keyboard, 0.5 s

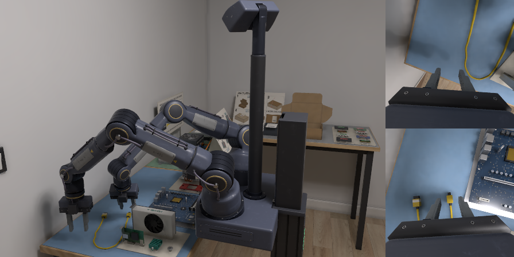R -292 696 1308, 1 91 41, 100 0 -2, 43. L -443 688 1130, 0 100 -3, 100 0 1, 45. Base. Camera 748, -1 26 96, 100 2 0

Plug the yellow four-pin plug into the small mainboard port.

R> a1 f37 w2 x6
